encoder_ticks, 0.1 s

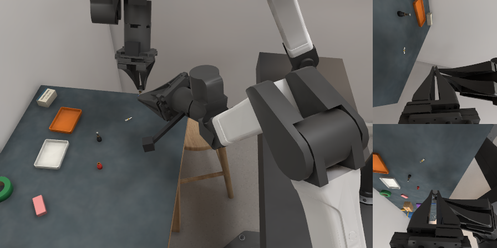R joints 12 30 78 66 62 -77, 462 -175 126, 0 48 -88, -100 0 0, 11. L joints 57 39 109 -44 109 -74, 453 -135 120, 77 -59 -24, 30 1 95, 4. Camera 288 394 673, 7 -64 -76, -99 -12 1
2180,2387,2939,2796,2755,1176,11,2700,2495,3288,1551,3289,1206,4

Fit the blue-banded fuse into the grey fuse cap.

2180,2387,2939,2796,2755,1176,1,2700,2495,3288,1544,3282,1206,0
